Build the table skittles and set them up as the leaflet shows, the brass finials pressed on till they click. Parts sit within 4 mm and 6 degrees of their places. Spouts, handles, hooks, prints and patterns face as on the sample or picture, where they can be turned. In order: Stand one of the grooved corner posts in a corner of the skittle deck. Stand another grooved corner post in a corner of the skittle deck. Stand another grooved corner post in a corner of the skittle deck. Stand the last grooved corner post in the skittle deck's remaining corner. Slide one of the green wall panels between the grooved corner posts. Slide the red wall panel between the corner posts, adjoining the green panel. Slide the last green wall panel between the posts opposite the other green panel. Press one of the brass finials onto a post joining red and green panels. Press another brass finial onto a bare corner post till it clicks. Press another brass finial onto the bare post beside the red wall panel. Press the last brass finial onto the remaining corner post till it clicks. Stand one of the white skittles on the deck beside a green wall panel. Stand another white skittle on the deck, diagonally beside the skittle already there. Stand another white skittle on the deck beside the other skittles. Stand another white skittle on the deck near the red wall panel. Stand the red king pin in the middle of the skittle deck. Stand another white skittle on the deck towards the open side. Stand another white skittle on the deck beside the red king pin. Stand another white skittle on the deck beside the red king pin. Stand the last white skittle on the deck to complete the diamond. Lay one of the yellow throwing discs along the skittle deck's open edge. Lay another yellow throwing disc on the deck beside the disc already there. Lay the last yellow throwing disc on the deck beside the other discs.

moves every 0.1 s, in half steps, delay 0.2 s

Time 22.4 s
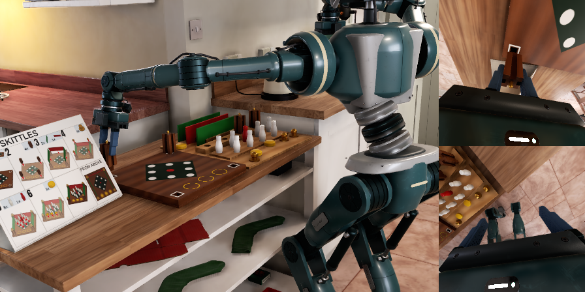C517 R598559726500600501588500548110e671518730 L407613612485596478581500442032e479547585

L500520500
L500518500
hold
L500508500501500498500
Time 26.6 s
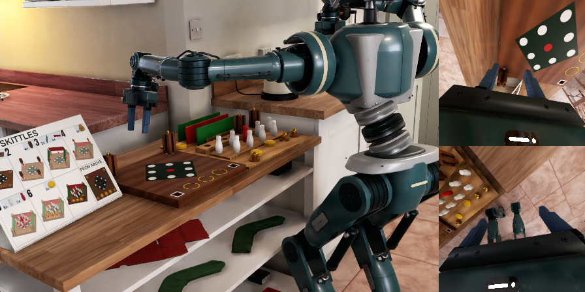C517 R598559726500600501588500547110e671518730 L432601638488598484580500440053e479545584

L576500580503504495500
L577500578505504496500
L577500578505502496500
L577502578505502496500e494488557
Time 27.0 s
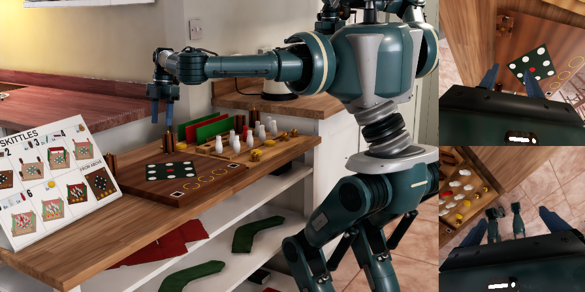C517 R598559726500600501588500548110e671518730 L449600656491599487579499438053e477544593

L578502579506502494500e497484556
L577500578505502496500
L577498578505502496500
L577500578505502496500
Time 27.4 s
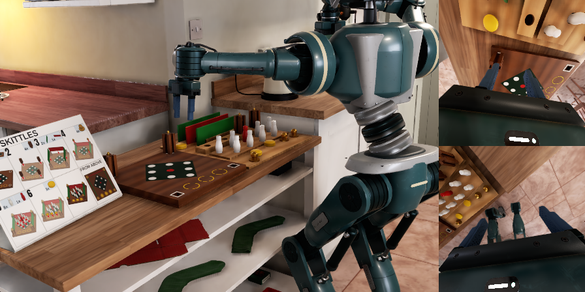C517 R598559726500600501588500548110e671518730 L466601674493599491578499437053e476541606

L576500580505504496500
L575502577505504496500
L577500578505502496500e519490574
L577502578505502496500
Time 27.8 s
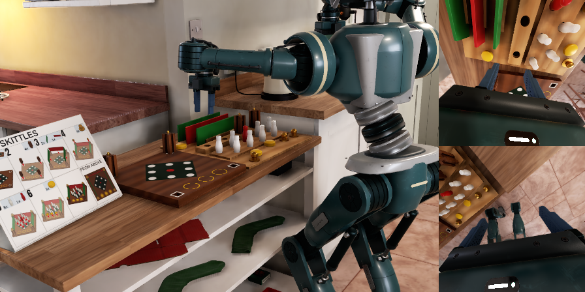C517 R598559726500600501588500548110e671518730 L483601691496600494576499435053e478540622

L577502578505502496500
L573506576505502496500
L571510573505502496500
L558512558504502498500
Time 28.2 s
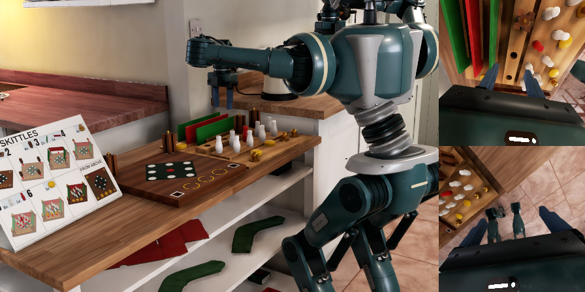C517 R598559726500600501588500547110e671518730 L498601707498600497576499434053e482539636

L539512540
L520510521
L507504509
hold
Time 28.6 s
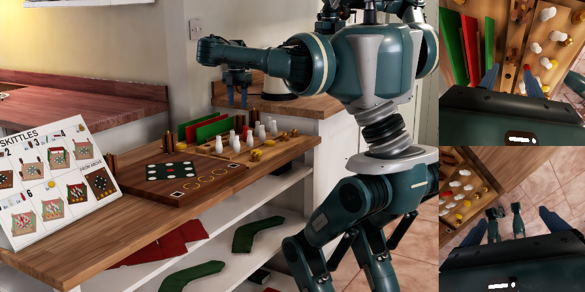C517 R598559726500600501588500548110e671518730 L511604720500600499575499434053e489541650

hold
hold
hold
L500526500
L500554500
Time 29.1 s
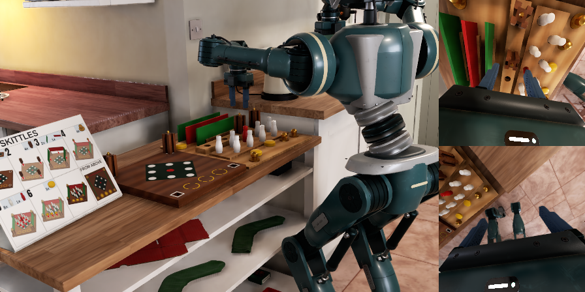C517 R598559726500600501588500548110e671518730 L511604721500600499575499434053e490541650

L498566499
L498562499
L500548500
L502532501501502498500
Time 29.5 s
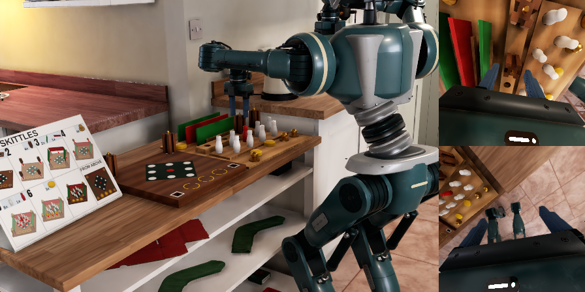C517 R598559726500600501588500548110e671518730 L511615721500600499575499434053e490546650

hold
L500504500
hold
hold
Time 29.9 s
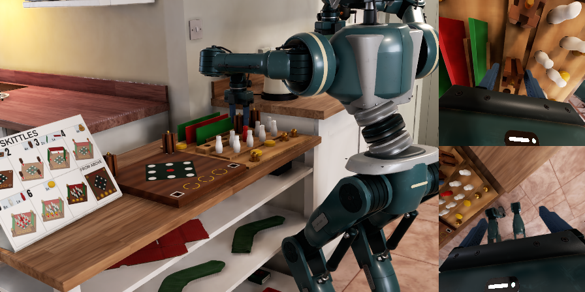C517 R598559726500600501588500547110e671518730 L511621721501600499574499433053e490550651

L500500500500500500468
hold
hold
hold
hold
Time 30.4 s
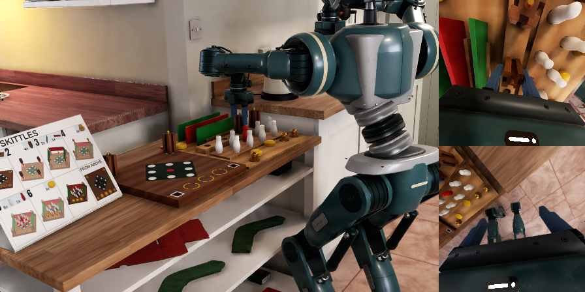C517 R598559726500600501588500548110e671518730 L511621721501600499574499433035e490550651

hold
L500494500
L500484500
L500470500
L500458500
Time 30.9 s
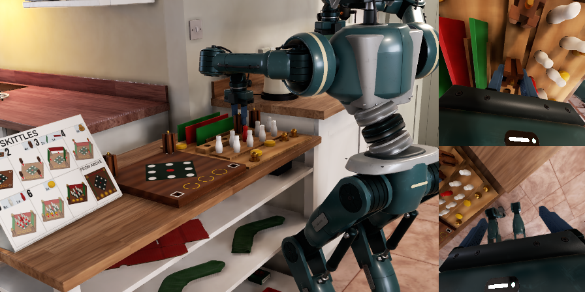C517 R598559726500600501588500548110e671518730 L511620721501600499574499433032e490549651

L499454495500496500500e495474492
L496460488500492500500e493474489
L491462469500486500500e482476471
L482454445499478502500
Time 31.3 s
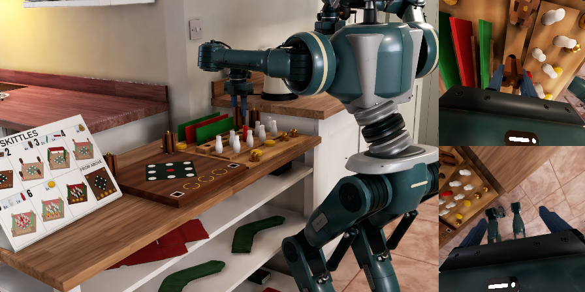C517 R598559726500600501588500548110e671518730 L510610720501600500576499435032e489544649

L473452424500472500500
L469462407498468499500
L466476401498466499500
L465486398498466499500
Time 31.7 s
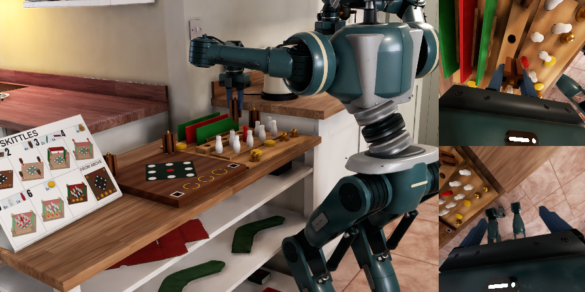C517 R598559726500600501588500548110e671518730 L505601704500600500588500452032e481539633

L466494396498468499500
L465498395500468500500
L465500395499466502500
L465502395497466501500
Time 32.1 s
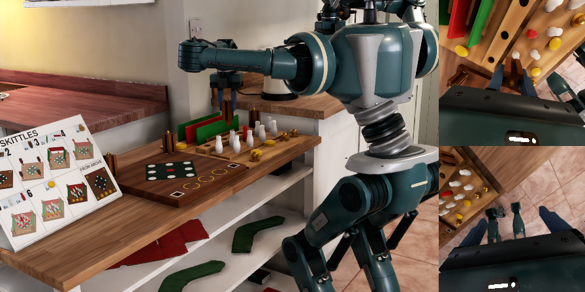C517 R598559726500600501588500548110e671518730 L498599681501600500597500475032e476541609

L464502397498466499500
L464500397500468500500
L465500395500468500500
L466500396498466499500
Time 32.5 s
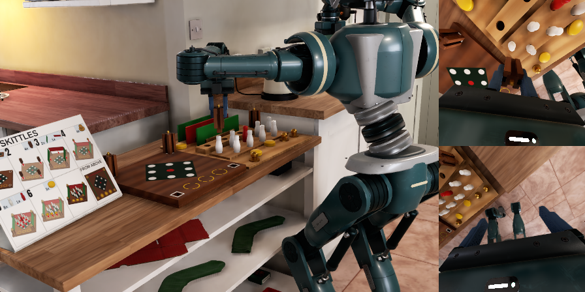C517 R598559726500600501588500548110e671518730 L491599658500600500600500501032e479545583

L465500398497466501500
L465502398497468501500e558534407
L466500396500468500500e567540412
L466500396500468500500
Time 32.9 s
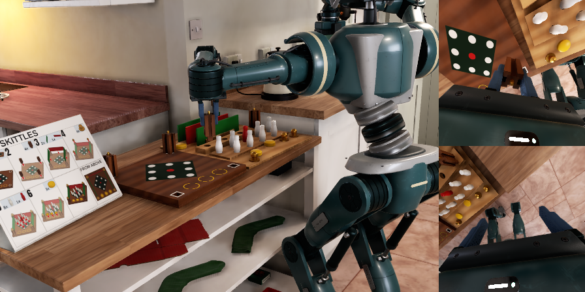C517 R598559726500600501588500547110e671518730 L483599635500600500596500526032e491552561

L465500398498468499500
L465502398498468499500e571506440
L464502397497466501500e572488443
L465502395499466502500e568476452
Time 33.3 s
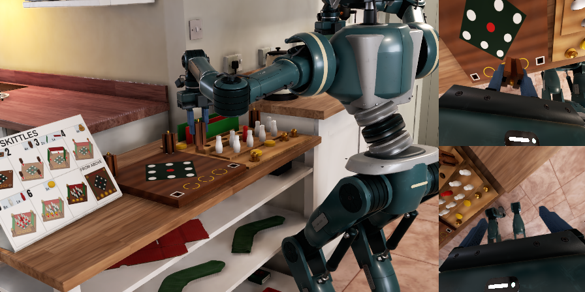C517 R598559726500600501588500548110e671518730 L476599612501600500587499549032e507557545

L465506398500468500500e563490461
L466514401500468500500
L467526406499468502500
L471540413497468501500
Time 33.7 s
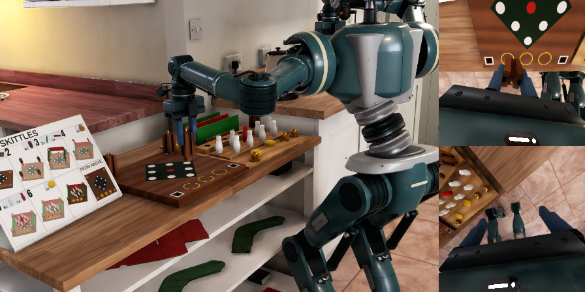C517 R598559726500600501588500547110e671518730 L469601589501600500572499570032e521554536

L477542433498476499500e524512491
L486536461500488500500
L493524484
hold
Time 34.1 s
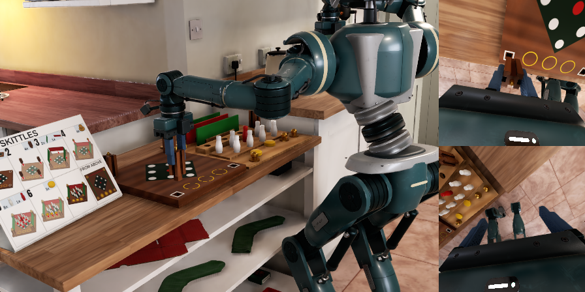C517 R598559726500600501588500548110e671518730 L464608575501600500558500581032e526555534

L501502498
hold
hold
hold
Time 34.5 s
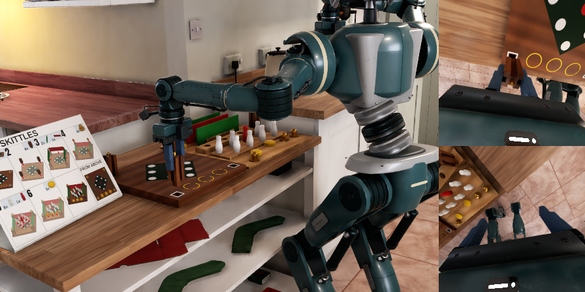C517 R598559726500600501588500548110e671518730 L464611573500600500558500581032e527556534

L499516502
L499532502
L500532500
L500524500
L500520500
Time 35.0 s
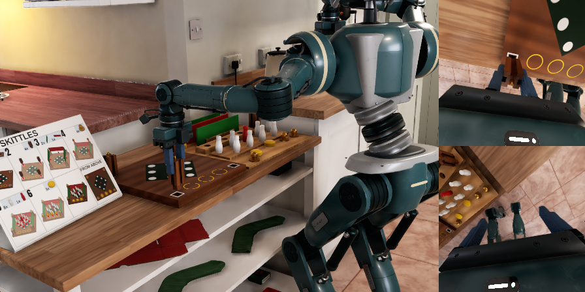C517 R598559726500600501588500548110e671518730 L464615573501600500558500581032e527557534

L499516502
L500512500e503510499
hold
L501504498
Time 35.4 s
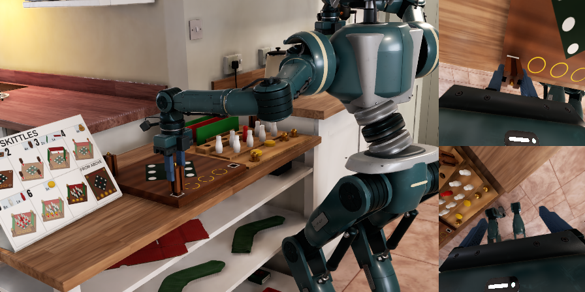C517 R598559726500600501588500548110e671518730 L464619574500600500558500581032e527558534

hold
hold
L501512498
L501520498
L501524498
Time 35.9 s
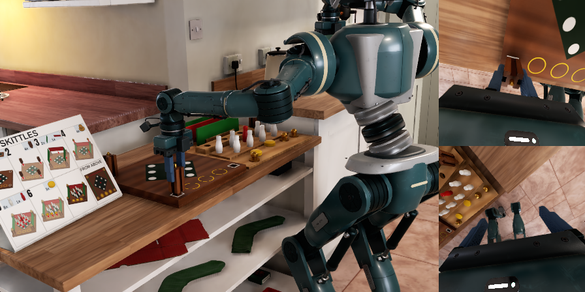C517 R598559726500600501588500547110e671518730 L464619574500600500558500581032e527558534

L501526498
L501522498
L501526498
hold
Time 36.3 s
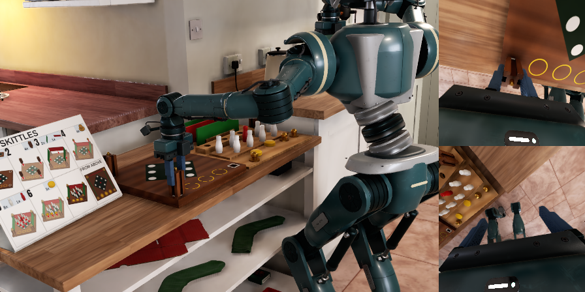C517 R598559726499600501588500548110e671518730 L464622574500600500558500581033e527558534

hold
L501518498
L501512498
L501506498
L501502498
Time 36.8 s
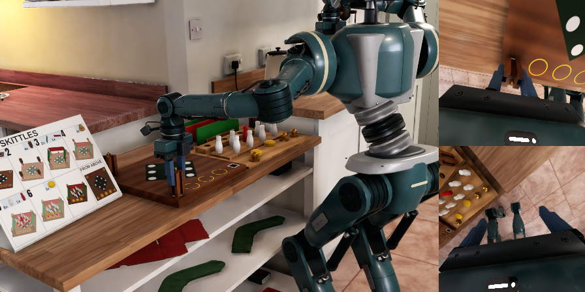C517 R598559726499600501588500548110e671518730 L464622574500600500558500581032e526558534

L501500498
hold
hold
L501500498500500500521
hold
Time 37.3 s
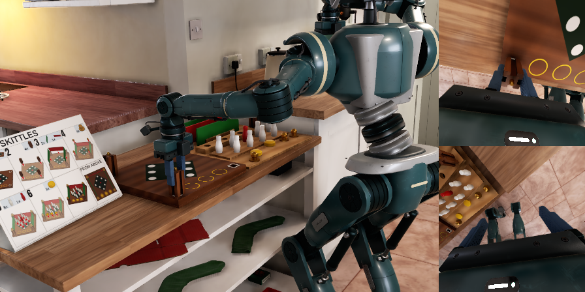C517 R598559726500600501588500547110e671518730 L464622574500600500558500581032e527558534

L500500500
hold
hold
hold
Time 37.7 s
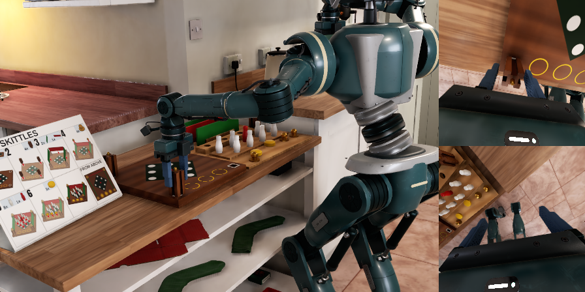C517 R598559726500600501588500548110e671518730 L464622573500600500558500581053e527558534

L500492500
L500478500e499504502
L500458500
L500436500
L503438507
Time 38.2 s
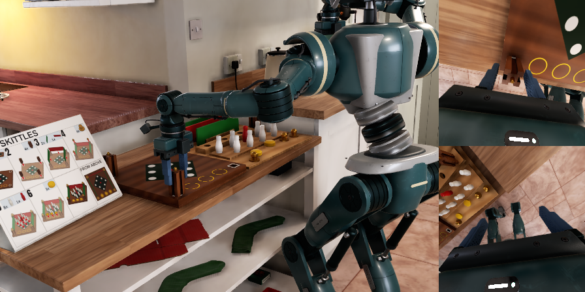C517 R598559726500600501588500548110e671518730 L464619573500600500558500581053e527558534

L506460517e495496501
L511472537500502500500e488502504
L520470561e479498508
L528468582501502503500e468494514
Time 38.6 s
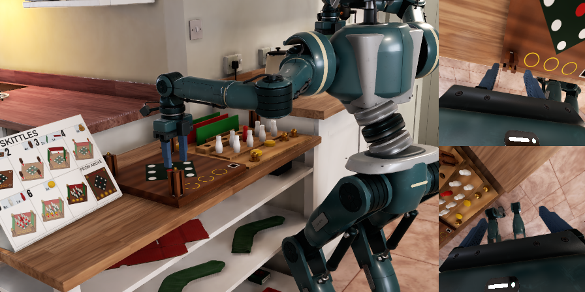C517 R598559726500600501588500548110e671518730 L464608575500600500558500581053e527555534

L531472593502504504500e461494519
L533478597502504501500e451498524
L532484598502504501500e446498528
L532490598502504501500e438494538
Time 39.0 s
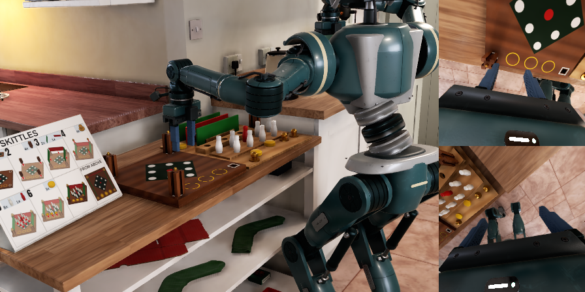C517 R598559726500600501588500547110e671518730 L470600595498600501560501580053e518554538

L533494601503504502500e435490547
L535498602503504502500e433490551
L533498601503504502500e431484561
L534500599502504501500e429488572
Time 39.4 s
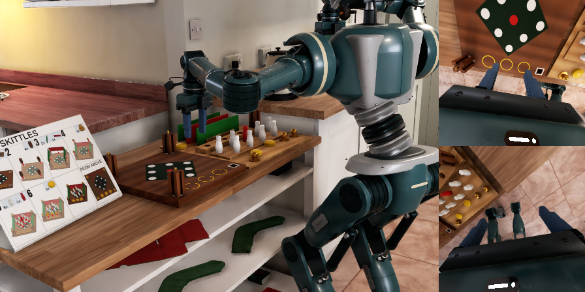C517 R598558726500600501588500548110e671518730 L477598617496600502563501578053e503552547

L531498600503504502500
L534502599502504501500
L533498601503504502500
L533498601503504502500
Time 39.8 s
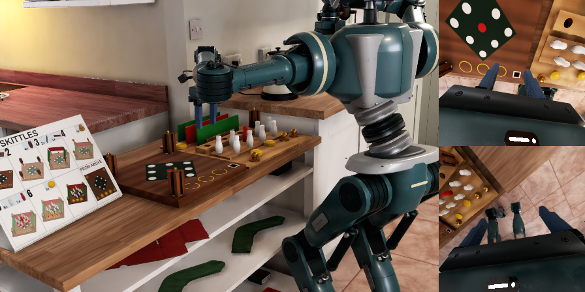C517 R598559726500600501588500548110e671518730 L484598636495600503565501576053e491550560

L534500599503504502500
L533500601
L533498601502504501500e477484609
L536500600503504502500e487482608
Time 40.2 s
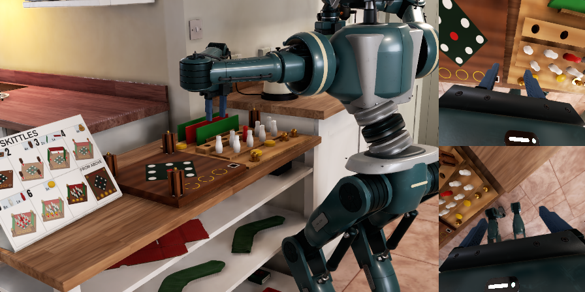C517 R598559726500600501588500548110e671518730 L492598662494600505567501574053e478546589

L534500599503504502500e497484607
L533500601503504502500
L533500601503504502500
L534500599502504501500
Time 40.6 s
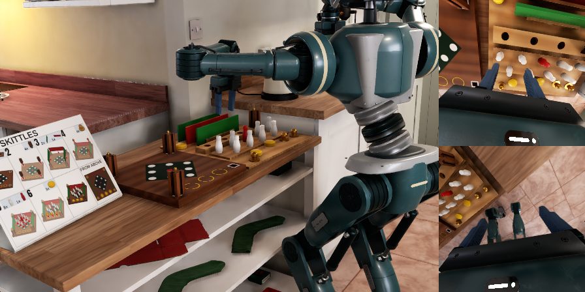C517 R598559726500600501588500547110e671518730 L498598681493600506569501573053e476543607

L534502599502504501500
L533506597503504502500
L531510593503504502500
L525512575503504502500
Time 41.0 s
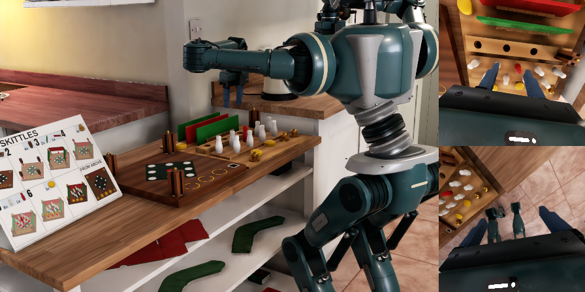C517 R598559726500600501588500548110e671518730 L506599706491599508571501570053e482542636

L517512550
L506508525
L501504510
hold
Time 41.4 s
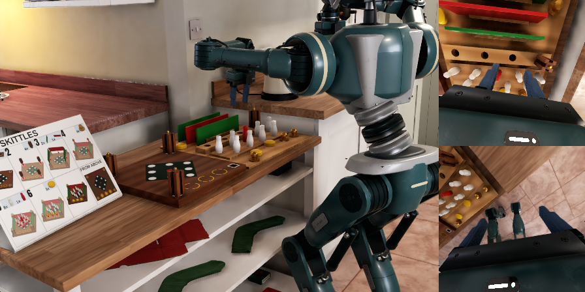C517 R598559726500600501588500548110e671518730 L511601720490599509573501569053e487543646

hold
hold
hold
hold
B502495500
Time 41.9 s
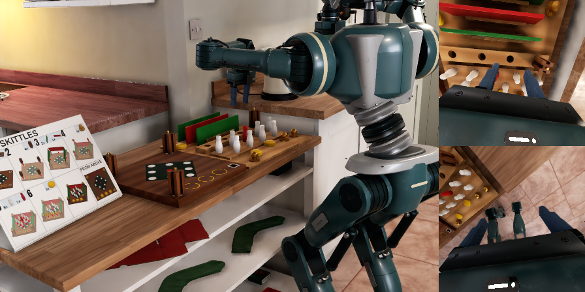C517 R598559726500600501588500548110e671518730 L511602721490599510573500569053e488544647

B505488500
B509480500
B512474500
B513471500
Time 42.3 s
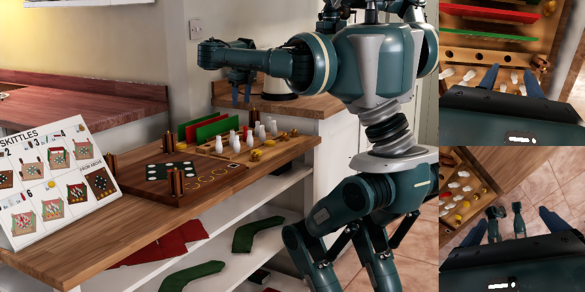C517 R601559730500600501588500547110e674518734 L514602725490599510573500569053e491544651

B513471500
B512473500
B510478500
B507484500
